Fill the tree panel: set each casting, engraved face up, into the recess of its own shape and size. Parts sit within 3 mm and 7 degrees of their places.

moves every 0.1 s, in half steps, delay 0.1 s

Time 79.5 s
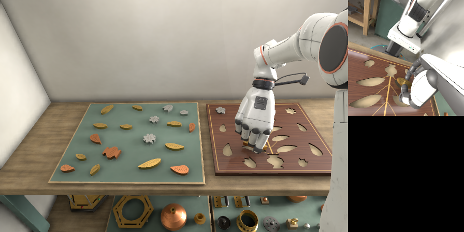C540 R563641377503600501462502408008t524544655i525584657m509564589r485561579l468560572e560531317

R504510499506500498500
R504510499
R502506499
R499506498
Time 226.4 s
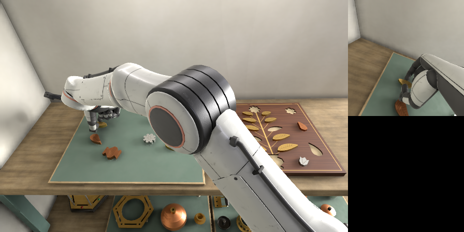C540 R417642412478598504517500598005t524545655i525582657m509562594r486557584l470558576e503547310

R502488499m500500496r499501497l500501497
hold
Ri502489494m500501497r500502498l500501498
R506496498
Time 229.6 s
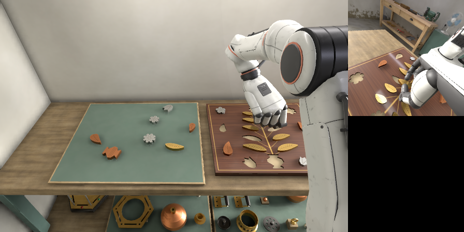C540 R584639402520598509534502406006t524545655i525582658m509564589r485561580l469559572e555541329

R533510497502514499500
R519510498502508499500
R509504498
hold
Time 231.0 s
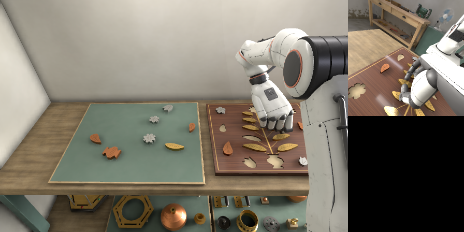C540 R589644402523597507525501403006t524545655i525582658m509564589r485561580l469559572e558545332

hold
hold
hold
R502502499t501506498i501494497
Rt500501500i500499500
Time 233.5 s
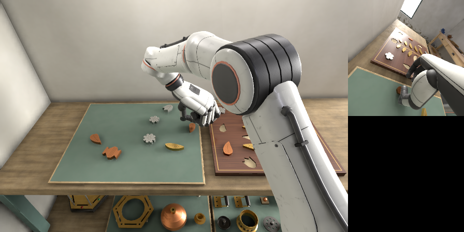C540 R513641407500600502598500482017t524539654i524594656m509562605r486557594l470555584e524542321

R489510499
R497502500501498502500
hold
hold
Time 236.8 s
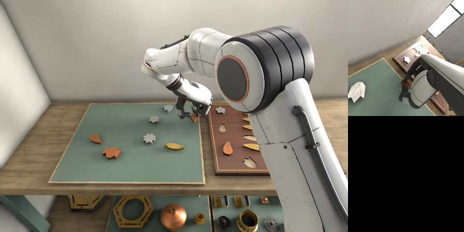C540 R513640418498600499593503537007t525545655i526583657m509565589r485561580l469559572e529534316

R515492526503436500500
R517494522502436503500
R518494517502436503500
R519492511502436503500
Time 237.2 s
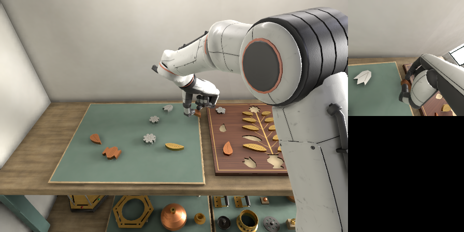C540 R516640424498600498565503576007t525545655i526583657m509565589r485561580l469559572e536528310

R519492508501436502500
R519494505501440502500
R518494501502444503500
R516494498502452503500
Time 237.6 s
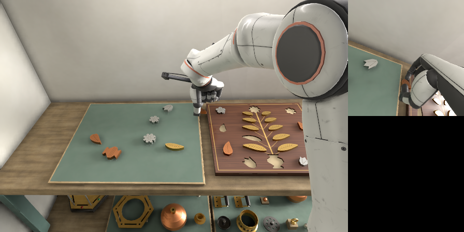C540 R519639425500600497523503597007t525545655i526583657m509565589r485561580l469559572e543524306

R513494497502462503500
R512496496500470503500
R512496496500474503500
R511494494501476502500
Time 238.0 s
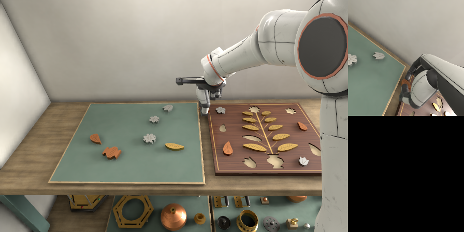C540 R522639425500600497495503600007t525545655i526583657m509565589r485561580l469559572e547523306

R511494494501478502500
R508496494500478503500
R510498493500476503500
R511498491501474502500
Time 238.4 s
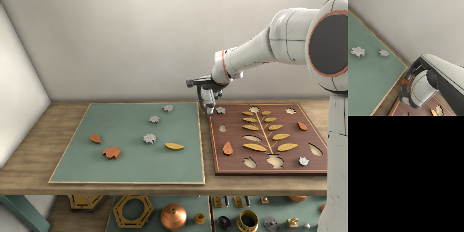C540 R524639424500600498478502598007t525545655i526583657m509565589r485561580l469559572e550523306

R513498490500472500500
R513498487498468501500
R513498485500462503500
R517498482500456503500i502490496
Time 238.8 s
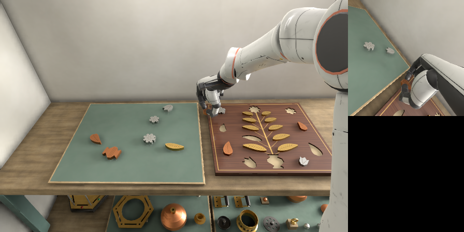C540 R526639422501600498456503590007t525545655i526583657m509565589r485561580l469559572e553523307

R520498477501450502500
R524500472500444503500
R526500465498438501500
R528500461498438501500
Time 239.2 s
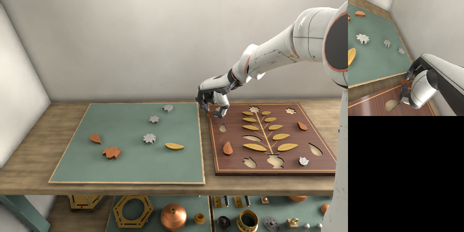C540 R530639417502600499425502566007t525546655i526584658m509565589r485561580l469559572e557525310

R528500458498440501500
R527502459496446501500
R524504462496454501500
R520504467496462501500
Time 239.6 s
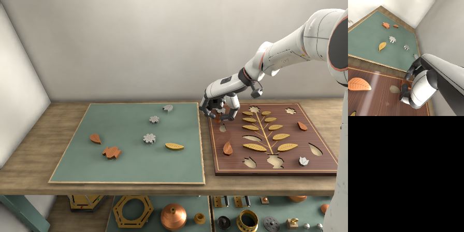C540 R536639409502600501404502529007t525546655i526584658m509565589r485561580l469559572e560528313

R516502472497470500500
R511504479497478500500
R508506484496488498500
R505504491496494498500
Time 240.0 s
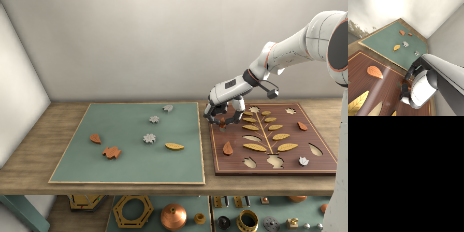C540 R538640404501600501400501509007t525546655i526584658m509565589r485561580l469559572e561529315

hold
hold
hold
hold
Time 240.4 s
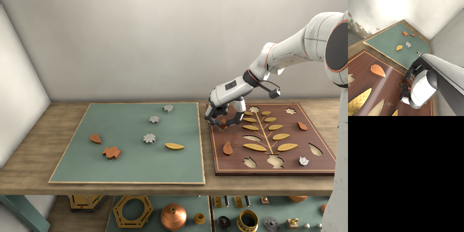C540 R539641404502600499400502508007t525546655i526584658m509565589r485561580l469559572e561529315

hold
R503506498497500510500
R504514499495502516500
R506516498
R502510499
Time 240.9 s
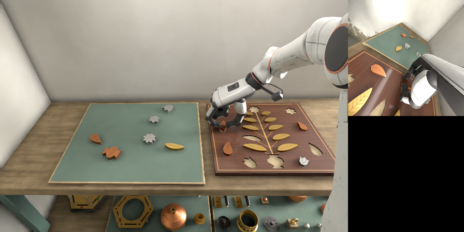C540 R539644404495600497400495509007t525546655i526584658m509565589r485561580l469559572e563532318

R500506497
hold
hold
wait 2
R500500497t501506497i501494497
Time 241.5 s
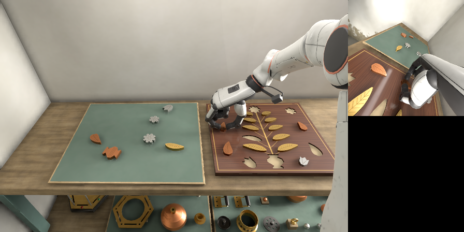C540 R539645404495600497400495509007t525546655i526584658m509565589r485561580l469559572e563532319

Rt500501500i500499500
R502500499t500499500i500501500
R502496499t500498500i500502500
R502482499t500497500i500503500
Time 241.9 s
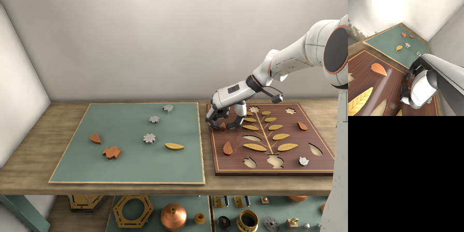C540 R539645404495600497400495508008t525545655i526585658m509565589r485561580l469559572e563532319

R499464498t500496500i499506500m500499503r500499502l500499502
R484464499500496500500t499491500i498510499m500499508r500498506
R463474501500488500500t499487502i498513499m500499508r500498505l501497507
R424484500500474500500t495488507i497513504m500500509r500498509l501499504
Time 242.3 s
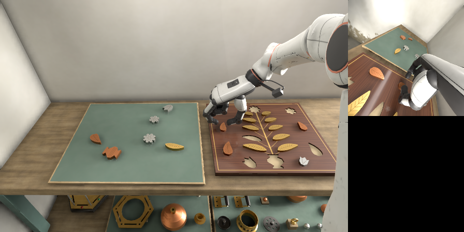C540 R535638404495600497400495505022t524536655i524596657m509563596r486559584l469558575e562531317

R392488497502464499500t498493505m499499508l501498507
R377490494500460497500m499499507r500499506l501499506
R377490491502458499500t499500500m500499504l501499505
R377492484503456500500t499500500r500500502
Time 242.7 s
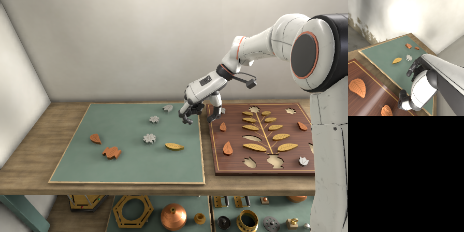C540 R509636403498600497403497475033t521529660i522604661m509562605r486557592l470556583e550536323

R380494479503458500500t501500500
R378496473501458502500r500500501
R382500467500456500500
R384502461501456502500
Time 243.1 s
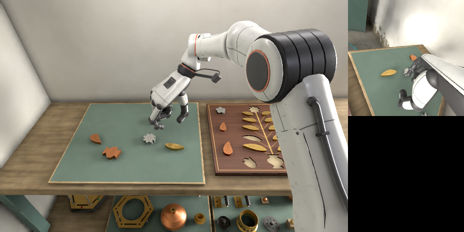C540 R483636398500600498417499444033t522529660i522604661m509562605r486557593l470556584e536543328

R383504456503456500500
R388506450503456500500
R392508445501456502500
R400510443501460502500
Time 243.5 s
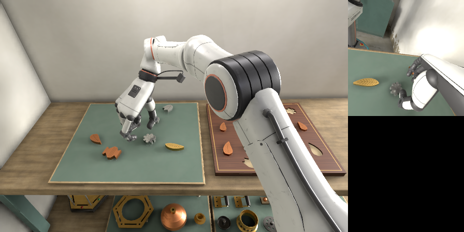C540 R458637388501600500441500419033t522529660i522604661m509562605r486557594l470556584e520553329

R413512446501464502500
R431514452501470502500
R447516460501476502500
R465516471501484502500
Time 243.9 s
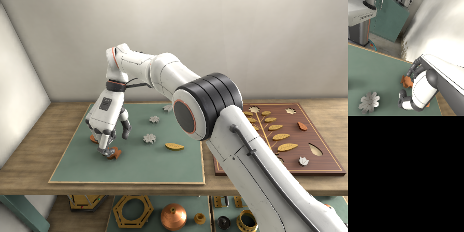C540 R441641378501600501462501408033t522529660i522604661m509562605r486557594l470556584e509562327

R478514481500490503500
R490508490
hold
R502498499500500500500
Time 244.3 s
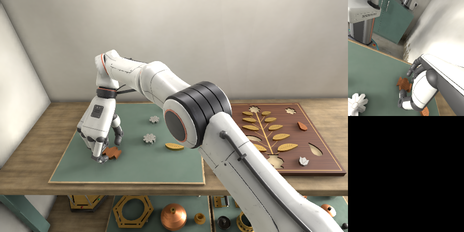C540 R438643376500600501466501406033t522529660i522604661m509562605r486557594l470556584e506564327

hold
hold
R502496496
hold
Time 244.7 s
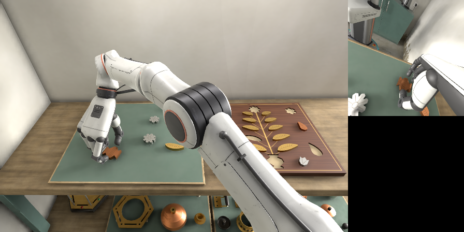C540 R438643376500600501466501406033t522529660i522604661m509562605r486557594l470556584e506564327

hold
R502508499
R502516499
R502512499
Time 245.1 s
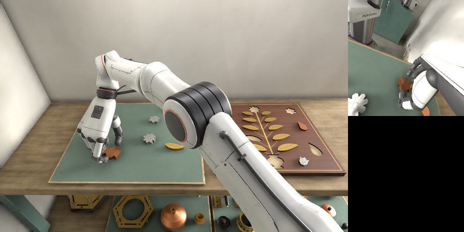C540 R438645376500600501466501406033t522529660i522604661m509562605r486557594l470556584e506564327

R502502499
hold
hold
R502500499t501505494i501495495
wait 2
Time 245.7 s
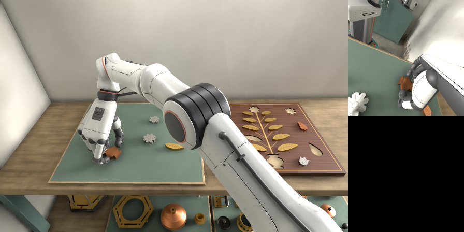C540 R438646376500600501466501406026t523533656i523600657m509562605r486557594l470556584e506565327

Rt500502499i500497499
Ri501495500
Rt500497503i500499500
Rt500504501i501495498m500500498r500500498l501500499
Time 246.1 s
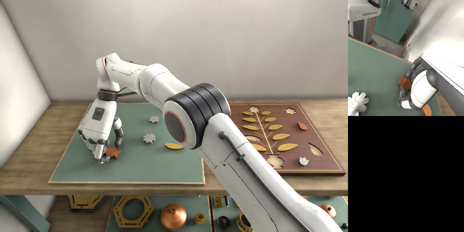C540 R438646376500600501466501406026t523532656i524597657m509562605r486557594l470556584e506565327

Rt501511499i502490496m500499495r500500496l501500496
Rt501515496i502486494r500500496
Rm500500495r500500496l501501496
R502494496t501515493i502485494m500500495r500500496l501501496
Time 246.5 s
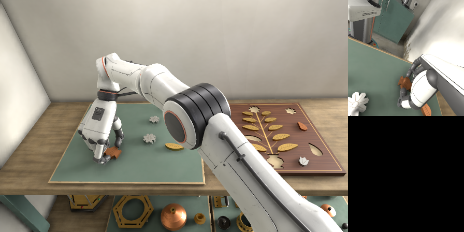C540 R438646376500600501466501406025t523533657i524597656m509561600r486557589l470556580e506565327

R502486496r500501496
R500474497m500500496r500501496l500501497
R502468499m500500496r500501496l500501497
R502476499
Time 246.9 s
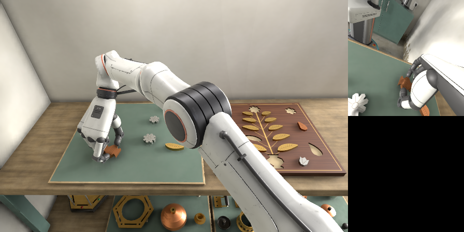C540 R438642376500600501466501406026t523532656i524597656m509561594r486558584l470558576e506564327

Rm500501496r500501497l500501497
R500496497
Rm500502498r499502498l500501498
hold
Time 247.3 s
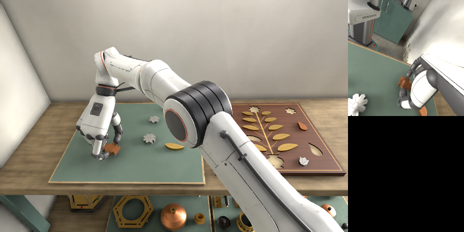C540 R438641376500600501466501406026t523532656i524597656m509563590r486559581l469559573e506563327

hold
R511492511500514500500m500501499r500502499
R522488526500532500500
R540486542501550502500
R550488552501564502500
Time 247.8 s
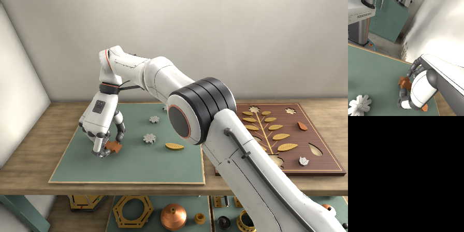C540 R441640380501600501451501413027t523532656i524597656m509564589r486561580l469559572e512558327

R556488553501570502500
R559488550501572502500
R561488546503574500500
R562488541503572500500
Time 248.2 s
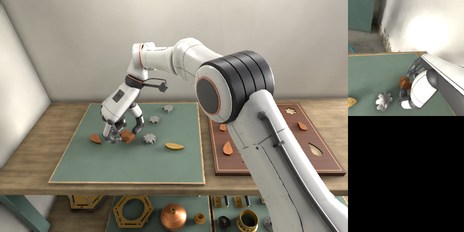C540 R453639391501600500414501449027t523532656i524597656m509564589r486561580l469559572e525544324

R565488536503572500500
R568490533503574500500
R569490528503574500500
R570490522503572500500
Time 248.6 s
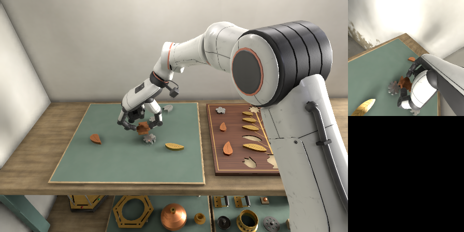C540 R467637399501600498400501502027t523532656i524597656m509564589r486561580l469559572e535532315

R571490516503572500500
R573492512503572498500
R575492508503570498500
R574492504503568498500
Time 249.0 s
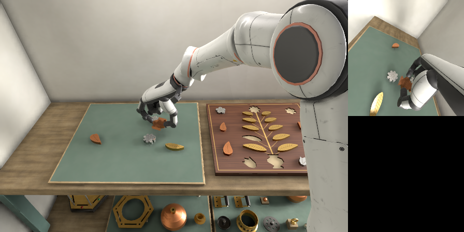C540 R482636403500600498415501553027t523532656i524597656m509564589r486561580l469559572e542522303

R566494500503560498500
R559494498502552496500
R552494495500546497500
R545494493500540497500
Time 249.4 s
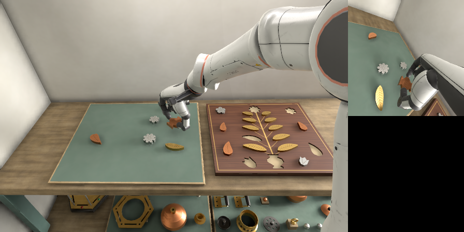C540 R495636403499600498446501584027t523532656i524597656m509564589r486561580l469559572e546518294

R538496494502532496500
R534496494502528496500
R531496494502526496500
R531496494502524499500
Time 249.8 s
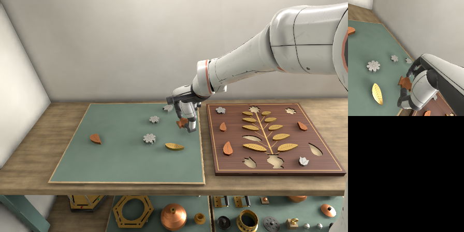C540 R503635402499600499468501595027t523532656i524597656m509564589r486561580l469559572e547516289

R532498493502524499500
R532498493500526497500
R537498489500530497500
R543498487500534497500
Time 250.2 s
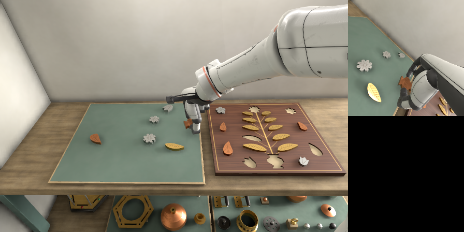C540 R509636401498600499487500599027t523532656i524597656m509564589r486561580l469559572e548515286

R553498484500542497500
R564500478500552497500
R576498471500560497500
R587500466500566497500
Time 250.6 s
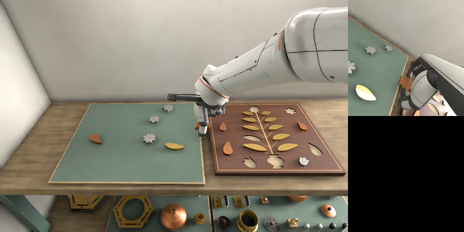C540 R521636397498600500521501598027t523532656i524597656m509564589r486561580l469559572e549514282

R592500459500572497500
R596502454500574497500
R598504447499572496500
R599504444499572496500
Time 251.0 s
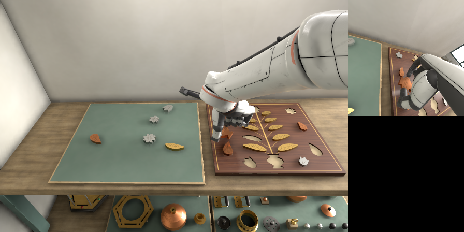C540 R541637388497600502568501573027t523532656i524597656m509564589r486561580l469559572e550513279

R597504443499570496500t500515495
R592504442498566497500
R586504441498562497500
R574506448498550497500
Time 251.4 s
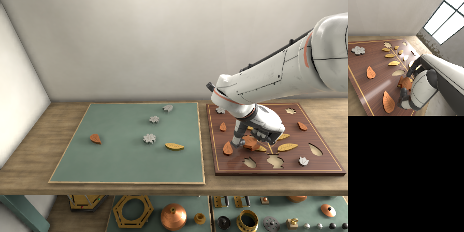C540 R561638376498600503595501530027t523532656i524597656m509564589r486561580l469559572e552513278

R561506455498542497500
R550506464498534497500
R536506472498526497500
R525508480496516498500
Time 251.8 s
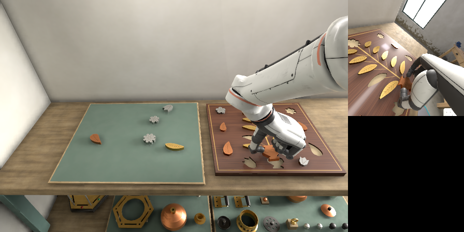C540 R574640367500600503600500502027t523532656i524597656m509564589r486561580l469559572e553513279

R514506489497508500500
R506502495499504498500
hold
hold
